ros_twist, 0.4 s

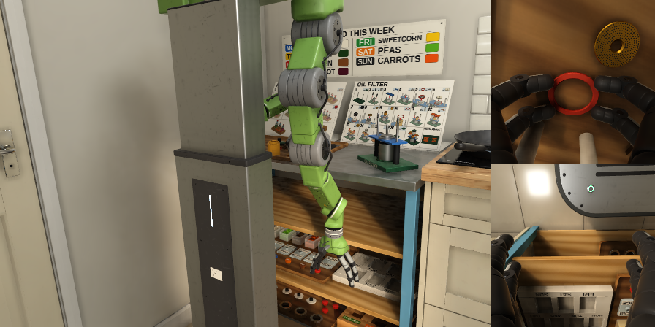R 211 -181 514, 0 0 -100, 0 100 0, 126, tips 18 -74 147, 18 74 147, -18 74 147, -18 -74 147. L 459 83 864, 0 0 -100, -33 94 0, 38, tips 18 27 130, 18 -27 130, -18 -27 130, -18 28 130. Base. Camera -904 -747 1247, 74 62 -25, 63 -77 -6

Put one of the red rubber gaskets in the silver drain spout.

right_twist: {linear: {x: 0.000, y: 0.000, z: 0.000}, angular: {x: 0.00, y: 0.00, z: 0.00}}
right_gripper: {position: 0.126}
right_thumb: {thumb_x: 0.000, thumb_y: 0.000, thumb_z: 0.000}
right_index: {index_x: 0.000, index_y: 0.000, index_z: 0.000}
right_middle: {middle_x: 0.000, middle_y: 0.000, middle_z: 0.000}
right_ring: {ring_x: 0.000, ring_y: 0.000, ring_z: 0.000}
left_twist: {linear: {x: -0.001, y: -0.057, z: 0.153}, angular: {x: 0.00, y: 0.00, z: 0.00}}
left_gripper: {position: 0.035}
left_thumb: {thumb_x: 0.000, thumb_y: 0.000, thumb_z: 0.000}
left_index: {index_x: 0.000, index_y: 0.000, index_z: 0.000}
left_middle: {middle_x: 0.000, middle_y: 0.000, middle_z: 0.000}
left_ring: {ring_x: 0.000, ring_y: 0.000, ring_z: 0.000}
cmd_vel: {linear: {x: 0.000, y: 0.000}, angular: {z: 0.000}}
